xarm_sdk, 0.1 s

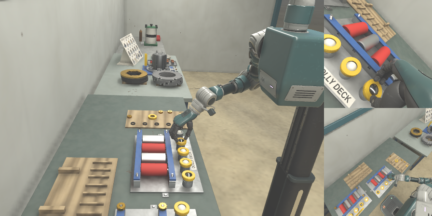R 340 -202 68, 1 0 -100, 97 26 0, 32, tips 13 25 123, 24 71 125, 4 73 125, -10 40 61, -21 39 55. Base. Camera 494 816 693, -5 -91 -42, -100 3 5
arm.set_servo_cartesian([339.7, -202.0, 68.0, 179.7, 0.3, 105.1])
arm.set_gripper_position(279)
arm.move_thumb(13.2, 25.3, 123.5)
arm.move_index(23.6, 70.8, 124.6)
arm.move_middle(4.4, 72.9, 124.6)
arm.move_ring(-9.7, 40.1, 60.8)
arm.move_little(-21.4, 39.4, 55.3)
base.move(0.0, 0.0, 0.0)

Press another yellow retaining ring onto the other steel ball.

arm.set_servo_cartesian([339.0, -202.6, 65.4, 180.0, 0.3, 105.1])
arm.set_gripper_position(146)
arm.move_thumb(13.4, 24.8, 123.5)
arm.move_index(23.8, 72.7, 125.1)
arm.move_middle(5.2, 71.9, 124.1)
arm.move_ring(-9.7, 40.1, 61.5)
arm.move_little(-20.4, 39.3, 54.5)
